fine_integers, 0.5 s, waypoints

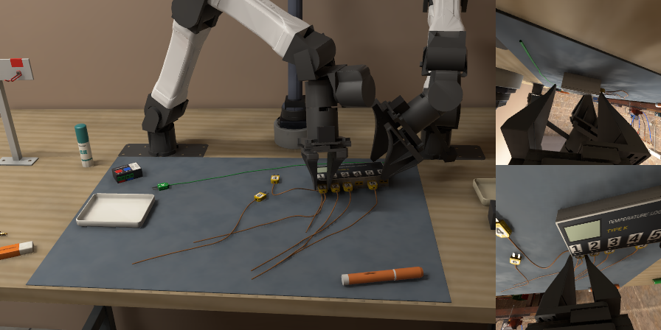R 251 64 24, 37 5 -93, -17 99 -2, 22. L 186 180 30, 15 -78 -61, 98 20 -2, 75. Camera 1244 88 585, -88 -14 -46, -13 99 -6
25125,6415,2448,-2365,27528,226,2175,18595,17960,3018,14697,18218,-7481,7465

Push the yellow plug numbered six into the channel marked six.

26035,1916,5533,2664,27457,-393,2173,21200,16135,7270,11299,20473,-10916,7466
